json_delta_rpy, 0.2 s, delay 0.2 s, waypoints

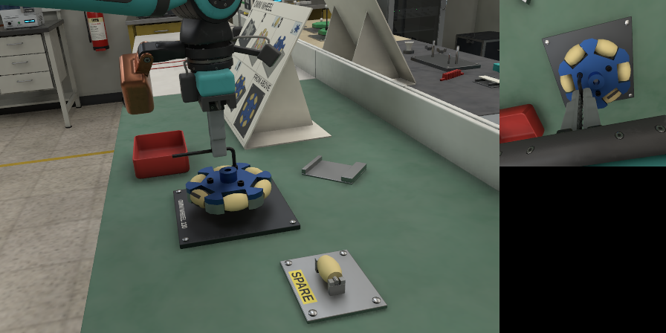R 720 68 948, 0 1 -100, -32 -95 -1, 4. Camera 441 -515 1194, 45 80 -40, 85 -52 -6

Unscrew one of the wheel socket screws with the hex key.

{"arm": {"position": {"x": -0.5, "y": -5.3, "z": -0.3}, "rotation": {"roll": -0.4, "pitch": 0.3, "yaw": 13.9}, "grip": 0.00}}
